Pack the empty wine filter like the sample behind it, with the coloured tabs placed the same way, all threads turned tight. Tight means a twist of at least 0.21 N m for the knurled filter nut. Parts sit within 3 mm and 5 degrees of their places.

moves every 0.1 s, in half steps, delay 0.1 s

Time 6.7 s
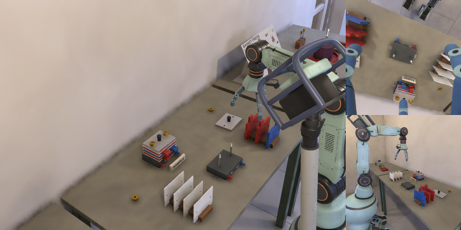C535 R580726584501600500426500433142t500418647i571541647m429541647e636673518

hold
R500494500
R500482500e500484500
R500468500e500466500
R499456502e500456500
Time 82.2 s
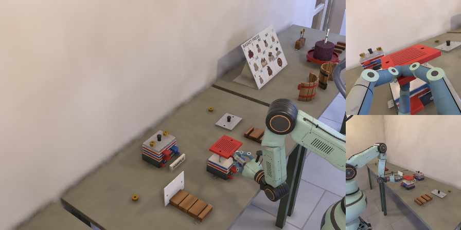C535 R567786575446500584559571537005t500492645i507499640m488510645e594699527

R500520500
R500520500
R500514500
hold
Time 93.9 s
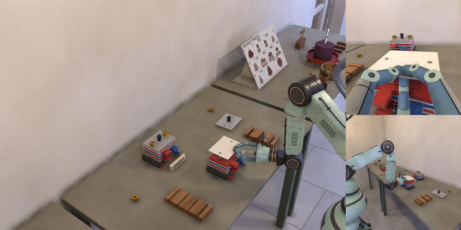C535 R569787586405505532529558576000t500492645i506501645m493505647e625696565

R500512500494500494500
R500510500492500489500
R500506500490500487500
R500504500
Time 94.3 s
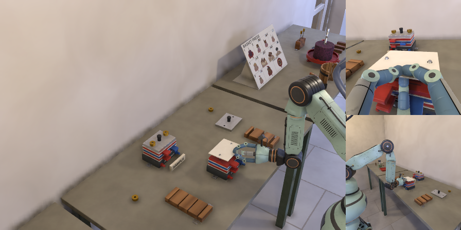C535 R569789586406512532533560573000t500492645i506501645m493505647e626695564

R500502500497500497500
R499500501
hold
hold
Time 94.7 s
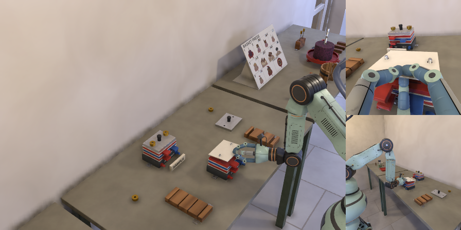C535 R568790586406515531534561572000t500492645i506501645m493505647e626693563

R500498500496500493500
R499496501489500486500
R499494501488500484500
R500496500489500486500
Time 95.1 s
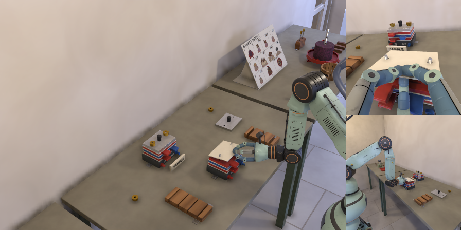C535 R568790586408523530538562569000t500492645i506501645m493505647e627689561

R500498500493502490500
hold
R500500500499500499500
hold
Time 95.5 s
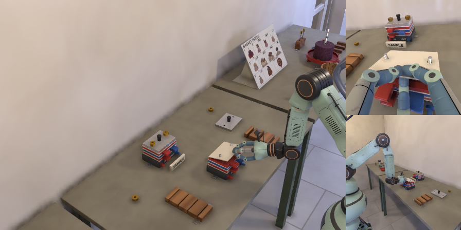C535 R568790586409530530542562566000t500492645i506501645m493505647e629684558

hold
Rt500514492i482492488m521486485
Rt500505498i494497497m508495496
Rt500499500i501500500m499500500
Rt500497500i503502500m498501500
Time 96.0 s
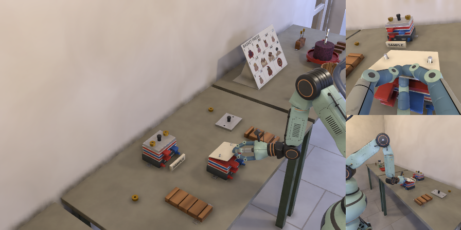C535 R568789586409530530542562566000t500492646i507501645m492505647e629684558

Rt500496499i504503499m496502499
Rt500495500i506505501m493503499
Rt500495501i506506502m494503499
Rt500496501m497501500
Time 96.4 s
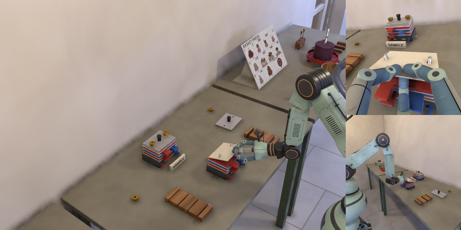C535 R568789586409530530542562566013t500486646i512505645m486508647e629684558

hold
R504500499
R511498497
R521498493i500501500
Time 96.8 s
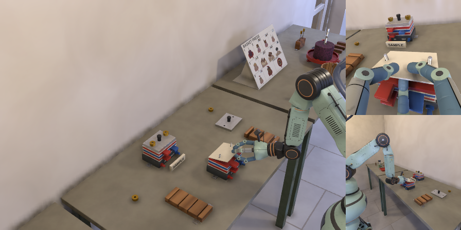C535 R569789586409530530542562566018t500483647i515508647m484509647e629684558

R529498489
R529498489
R524498493
R513500496
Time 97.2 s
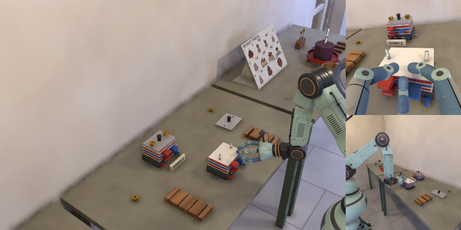C535 R574789584409530530542562566019t500483647i515509647m485509647e632683559

R504500499
hold
hold
R500498500509498495500t500494500i505503500m495503500
